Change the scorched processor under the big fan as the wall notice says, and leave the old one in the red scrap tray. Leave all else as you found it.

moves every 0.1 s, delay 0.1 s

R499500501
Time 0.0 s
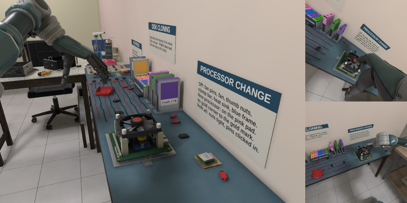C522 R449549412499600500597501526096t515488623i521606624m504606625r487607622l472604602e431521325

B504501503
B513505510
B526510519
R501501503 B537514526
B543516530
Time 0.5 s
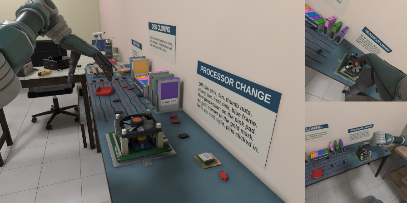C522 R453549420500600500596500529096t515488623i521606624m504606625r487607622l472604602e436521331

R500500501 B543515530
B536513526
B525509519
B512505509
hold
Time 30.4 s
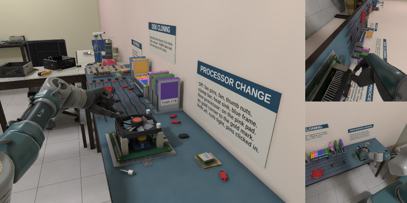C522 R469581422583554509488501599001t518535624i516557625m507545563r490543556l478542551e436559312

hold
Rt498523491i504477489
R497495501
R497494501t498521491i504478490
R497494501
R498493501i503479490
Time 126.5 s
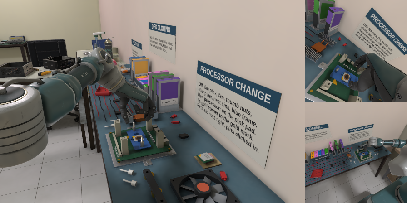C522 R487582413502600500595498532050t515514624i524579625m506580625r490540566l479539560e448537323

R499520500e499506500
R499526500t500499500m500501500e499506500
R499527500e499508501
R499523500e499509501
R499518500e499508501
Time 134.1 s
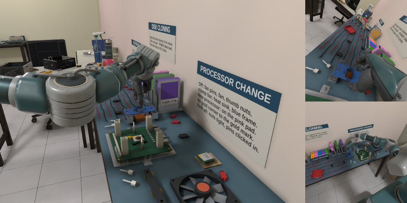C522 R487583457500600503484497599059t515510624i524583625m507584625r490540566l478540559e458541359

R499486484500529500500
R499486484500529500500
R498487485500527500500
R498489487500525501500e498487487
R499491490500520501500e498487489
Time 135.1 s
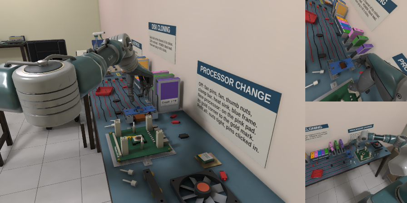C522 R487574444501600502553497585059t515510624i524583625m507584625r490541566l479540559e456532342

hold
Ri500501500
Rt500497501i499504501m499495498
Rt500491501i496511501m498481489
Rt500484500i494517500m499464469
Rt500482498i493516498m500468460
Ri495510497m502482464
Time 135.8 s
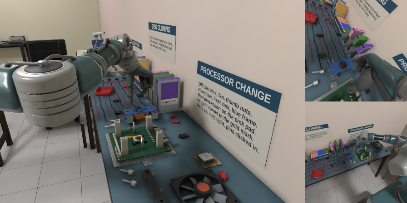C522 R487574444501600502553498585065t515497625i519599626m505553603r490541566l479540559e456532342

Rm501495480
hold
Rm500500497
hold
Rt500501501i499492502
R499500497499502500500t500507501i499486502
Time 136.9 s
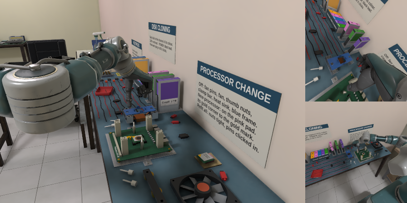C522 R487576437502600501566498575044t515504625i515582615m506544574r490541566l479540559e455532337

R500515457500527500500t501505493i501497496
R499515458500527500500t501510485
R499514465499523500500t501510484e491501481
R499512473499517500500t500506497i500498499m500500499e493502487
R500508484499511500500t499496502i500500499m500500499e496503493
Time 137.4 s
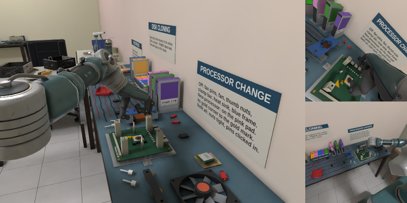C522 R488584416502600501592498540030t516515610i516577608m506544574r490541566l479540559e449535324

R499508492t499499500m500499500e497505495
R499505497500502500500t499502497i500498499m500500499e499500499
Rt500507497i501495499m500500497r500500497l500500498e499500498
Rt500499498i500501501m500500501r500500501l500499500
Rt500498500i500502501m500500502r500500501
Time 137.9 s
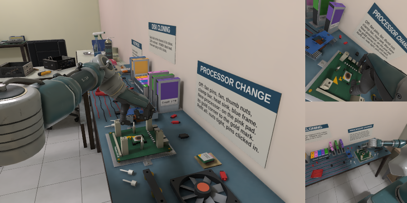C522 R488587413502600501595498533026t515518610i517573606m506543572r490540564l479540558e448536322

R499500501t500499497i499503501
R499504501t501501497l500500501
R499510501
R499520501
R499527501
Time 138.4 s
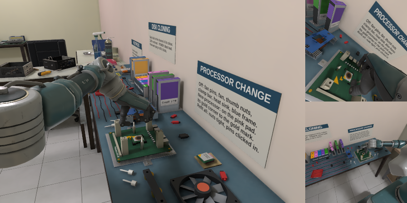C522 R488589413502600500595498533029t516517607i516577608m506543574r490540566l479539560e448537322

R499528501
R498525500
R498519500
R499514500
R500507501
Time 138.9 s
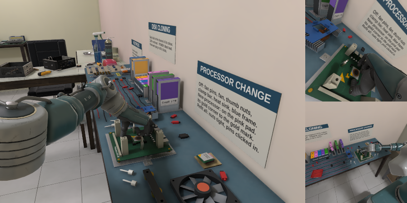C522 R488602413502600500594498533029t516517607i516577608m506543574r490540566l479539560e448543323

hold
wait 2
Rt501505500i501495500
hold
Ri500495500
Rt500503500i501495500
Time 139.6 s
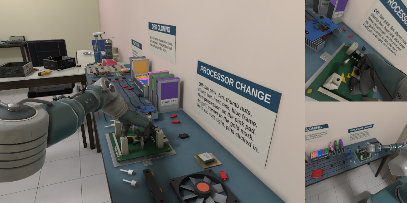C522 R488603413502600500594498533023t517520607i517573608m506543574r490540566l479539560e448544323

hold
Rt499498499i500499499
Rt499501499i500497498m500500498r500500498l500500498
Rt500502499i500497498m500500497r500500497l501500497
Ri500496499m500500497
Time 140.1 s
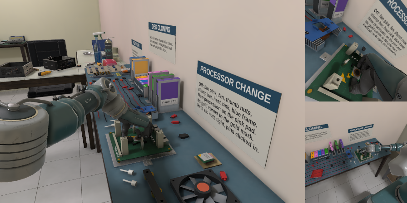C522 R488603413502600500595498533021t516520606i517570607m506543574r490540566l479539559e448544323

Rt500503499i501495499m500500497r500500497l501501497
R498498501m500500497r500500497
R498496500m500500497l500500498
R499493500m500500497r500500497l500500498
R499491500
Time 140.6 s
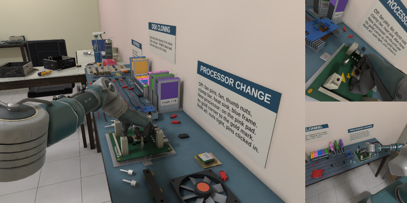C522 R488603413502600500594498533020t517522607i517571608m506544569r490540561l479540555e448543323

R499487501m500500497r500501498l500501498e501492500
R499482501
R499474501
R498467502m500501499r499501499l500501499
R496466508499499500500
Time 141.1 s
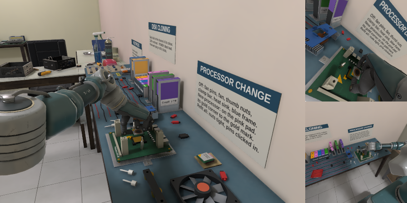C522 R488595413502600500595498533020t517522607i517571608m506544565r490541559l479540553e448540323

R491475519499497500500
R485486531499495500500e512493523
R481494542500493500500
R478498549500492500500
R477500552500492500500
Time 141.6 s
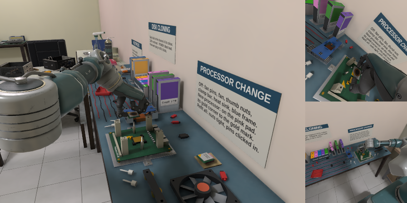C522 R483584424502600500592498539021t517522607i517571608m506545564r490542558l478541552e452535331

R476501553500492500500e512503545
R476501552500492500500e509502546
R476502552500492500500e507501546
R476503552500492500500e504503548
R476504552500492500500e502502546
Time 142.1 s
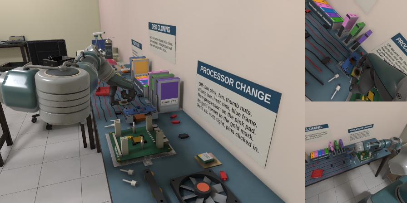C522 R471585451502600500586499551021t517522607i517571608m506545565r490542558l478541552e458537355

R476502552500492500500
R476503552500492501500
R476503552500492501500
R477504552501492500500
R477503552501492500500e488500545
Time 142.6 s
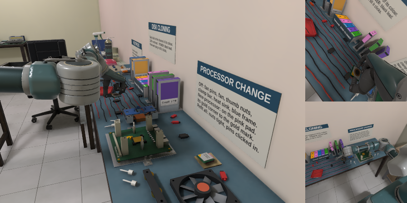C522 R459587477500600499577500563021t517522607i517571608m506545565r490542558l478541552e456538380

R476503551500492500500
R476503551500492500500
R476504552500491500500
R477504552501492500500
R478503548501492500500e473502543
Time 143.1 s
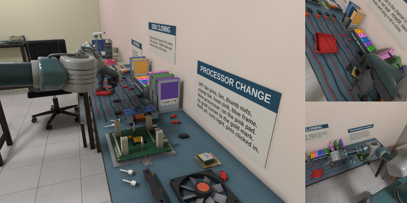C522 R447589504500600499567501574021t517522607i517571608m506545565r490542558l478541552e447539404

R481503542501493500500e474499536
R485502532500495499500
R489502522500497499500
R494501512501498500500
R498500505501499500500
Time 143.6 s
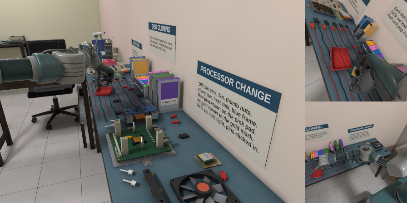C522 R438591524500600498559501581021t517522607i517571608m506545565r490542558l478541552e434539421

hold
hold
hold
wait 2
R500499498
hold
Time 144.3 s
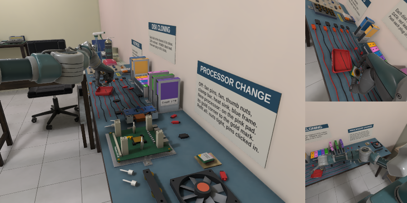C522 R437591525500600499558501581021t517522607i517571608m506545565r490542558l478541552e433540422

R500499498
hold
hold
hold
B500507500
B501521500
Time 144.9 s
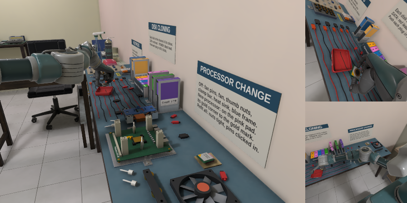C522 R438591525500600499558501581021t517522607i517571608m506545565r490542558l478541552e434540422

B502536500
B503545500
B502546501
B502538500
B501522500
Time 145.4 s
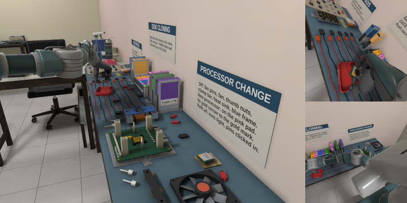C522 R431591543500600499558501581021t517522607i517571608m506545565r490542558l478541552e428540438

hold
hold
hold
hold
hold
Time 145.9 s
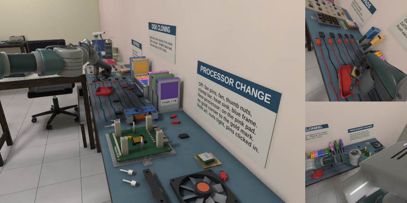C522 R431591545500600499558500581021t517522607i517571608m506545565r490542558l478541552e427540442

hold
hold
hold
R501503496
R502509493
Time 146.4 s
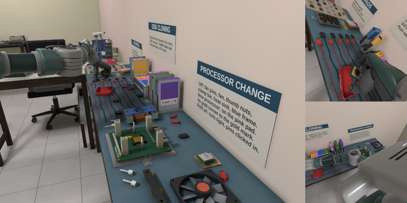C522 R430591546500600499558501581021t517522607i517571608m506545565r490542558l478541552e426540443

R503517490
R503522490
R502522492
R500518496t498502499i501494498
R499515499
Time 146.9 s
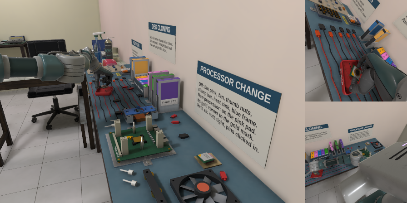C522 R432600542500600499558501581021t517522607i517571608m506545565r490542558l478541552e429545439

R500512500
R499510500
R499508499
R499505499
hold
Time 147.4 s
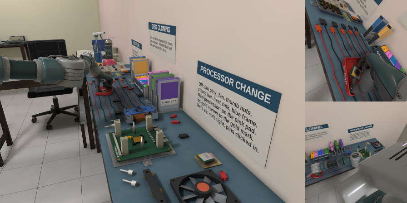C522 R432606542500600499558501581021t516522607i517571608m506545565r490542558l478541552e428549439

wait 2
Rt500501500i500497499
Rt501500500i500499500
Rt500499500i500501500
Rt499498500i500502500
Rt499497500i500503500
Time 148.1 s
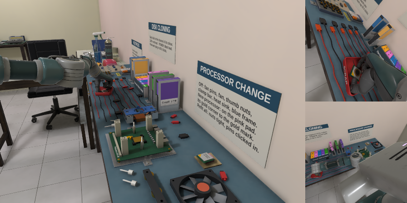C522 R432606542500600499558501581021t517521607i517571608m506545565r490542558l478541552e427549439

Rt500497500i500505500m500499503r500500502l500499502
hold
Ri499502500
R499496499r500499501
R499491499
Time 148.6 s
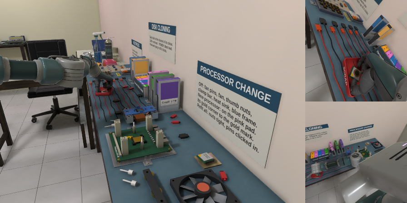C522 R432606542500600499558501581027t516518607i517576608m506544567r490542560l478540554e427549439

R501483497m500500501r500499501l501500501e505489498
R504476493m500500504r500500502
R511473484500502500500m500500505r500499503l500500502
R521475471500504500500m500500505
R527478462501504500500r500499503l500500502
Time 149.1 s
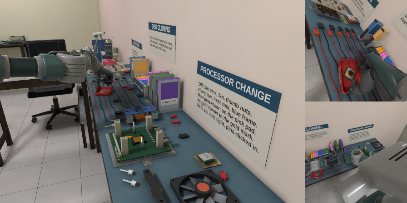C522 R434598539500600499559500581027t516518607i516576608m506543571r490540562l478540555e431544437

R530480458501504500500i500500499e526489461
R530480457500505500500l500500502e523488460
R531480457499505500500r500501501e520487459
R530480457499505500500r500501501
R531480457500505500500l501500501
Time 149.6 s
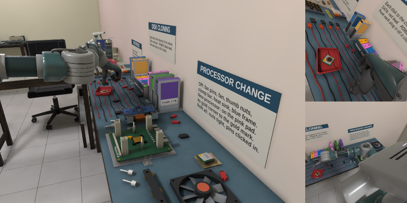C522 R450587519501600500565500576027t516518607i516576607m506543574r490540565l478540558e444538417

R530480458500505500500
R530480458500505500500l501499501
R530480458500504500500e507490462
R530480458499504500500e506488462
R530480458499505500500e503490463
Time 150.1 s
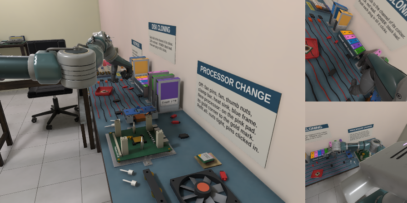C522 R466577497501600501572499570027t516518607i516576607m506543574r490540566l479539559e450534396

R530482458500505500500e502492464
R531483457500505500500
R531491456499505500500
R532493456500505499500
R532498456500505499500
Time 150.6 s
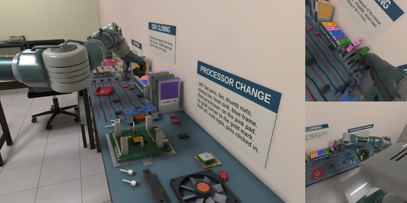C522 R483569475501600500577499563027t516518607i516576607m506543574r490540566l479539559e451530377

R532500456500505500500e494501468
R532501456500505500500e494499472
R532504455500505499500
R532509456500504499500
R531512457500505500500
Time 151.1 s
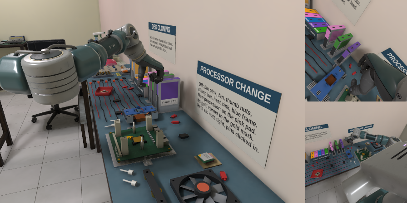C522 R500569452501600501583499556027t516518607i516576607m506543574r490540566l479539559e448531361

R531515457500505500500
R531515457500505499500
R530516457500505499500e495505487
R530516458500505499500e495504489
R530516458500505500500e496504492
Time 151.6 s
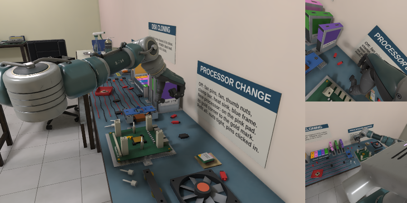C522 R517577430502600501587498549027t516518607i516576607m506543574r490540566l479539559e445534351

R529515460500504500500
R526512464500504499500
R519510473500503499500
R512507482500502499500
R506503491
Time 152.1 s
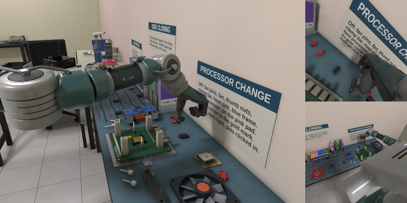C522 R532584411502600501590498543027t516518607i516576607m506543574r490540566l479539559e443537349

hold
R499499500499501500500
hold
hold
B500497500
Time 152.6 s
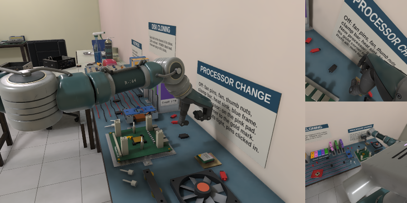C522 R534585408502600500591498541027t516518607i516576607m506543574r490540566l479539559e443537349

B499488500
B499476500
B498465500
B498460500
B498460500
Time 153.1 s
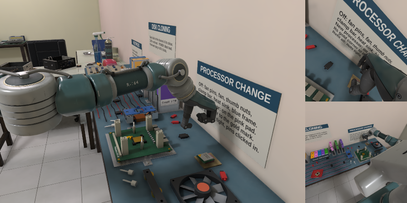C522 R536585401502600500591498541027t516518607i516576607m506543574r490540566l479539559e446537341

B498466500
B498476500
B499490500
hold
hold
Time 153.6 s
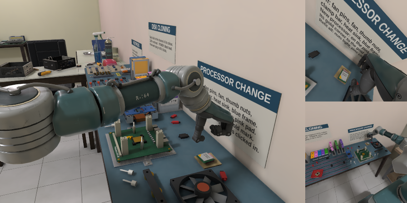C522 R542585385502600501591498541027t516518607i516576607m506543574r490540566l479539559e451537327

hold
hold
R499500497
hold
hold
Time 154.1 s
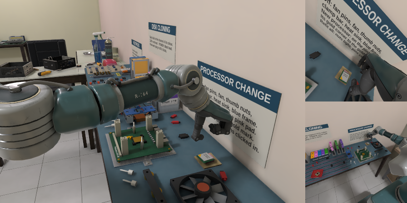C522 R541585387502600500591498541027t516518607i516576607m506543574r490540566l479539559e451537328

hold
R498503501t500499500i500501500
R498508501
R497517502
R496523503
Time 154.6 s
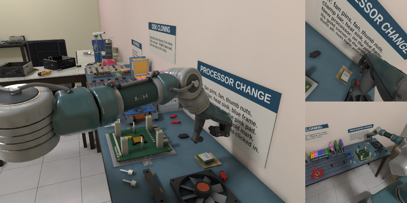C522 R541587387502600500591498541028t516517607i516577607m506543574r490540566l479539559e451538327

R496527503
R496526503
R497523503
R498518502
R499513502
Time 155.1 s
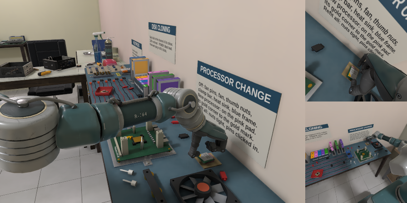C522 R540601388502600500591498541028t516517607i516577607m506543574r490540566l479539559e450543328

R499509501
R501504502
R503501502
R504499503
R504499503
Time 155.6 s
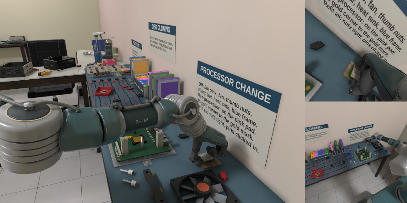C522 R541604388502600500591498541028t516517607i516577607m506543574r490540566l479539559e451546330

R504499503
R504499503
hold
hold
R497499500
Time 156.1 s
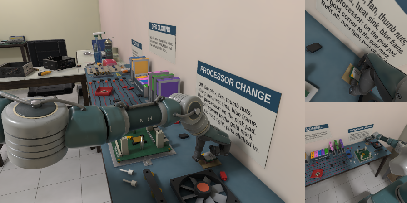C522 R543604390502600500591498541028t516517607i516577607m506543574r490540566l479539559e452546333

R496499499
R495500499
hold
R497500500
hold
